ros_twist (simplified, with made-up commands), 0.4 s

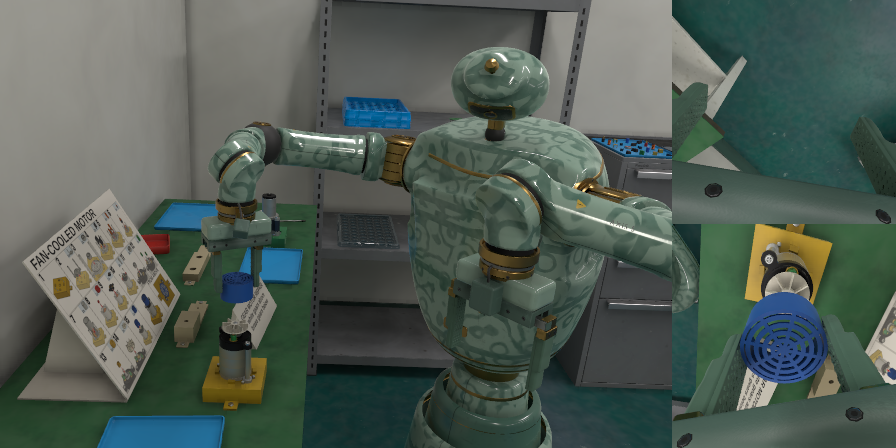R 556 -189 210, 0 -1 -100, 97 -24 0, 57. L 480 289 269, 0 0 -100, 0 100 0, 110. Base. Camera 1077 648 672, -63 -70 -33, -76 65 5

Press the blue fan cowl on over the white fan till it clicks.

right_twist: {linear: {x: 0.000, y: 0.000, z: 0.000}, angular: {x: 0.00, y: 0.00, z: 0.00}}
right_gripper: {position: 0.047}
left_twist: {linear: {x: 0.000, y: 0.000, z: 0.000}, angular: {x: 0.00, y: 0.00, z: 0.00}}
left_gripper: {position: 0.110}
cmd_vel: {linear: {x: -0.003, y: 0.012}, angular: {z: 0.026}}
